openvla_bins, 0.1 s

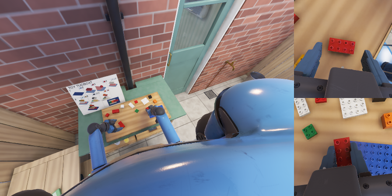R 16 106 899, -32 3 95, 84 -46 30, 30. L -242 223 820, 41 13 90, 68 62 -40, 80. Base. Camera 898, 0 -54 -84

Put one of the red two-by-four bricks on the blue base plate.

143 128 131 129 138 142 0 128 128 128 128 128 128 217 128 128 128
